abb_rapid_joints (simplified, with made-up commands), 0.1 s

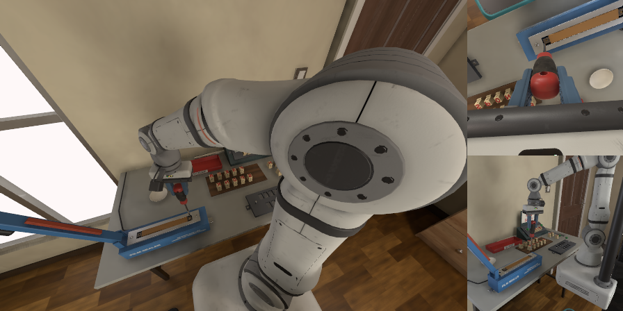R joints -33 -4 124 0 59 -132, 354 193 281, 1 1 -100, 26 97 1, 31. Torso joints 486. Base. Camera 2 122 724, 70 -24 -67, -33 -94 0
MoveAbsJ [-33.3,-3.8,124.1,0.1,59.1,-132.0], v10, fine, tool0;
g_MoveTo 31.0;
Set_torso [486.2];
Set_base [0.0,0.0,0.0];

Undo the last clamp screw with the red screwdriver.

MoveAbsJ [-36.6,-1.8,122.0,0.3,59.4,-102.3], v150, fine, tool0;
g_MoveTo 0.0;
Set_base [0.2,0.0,0.0];
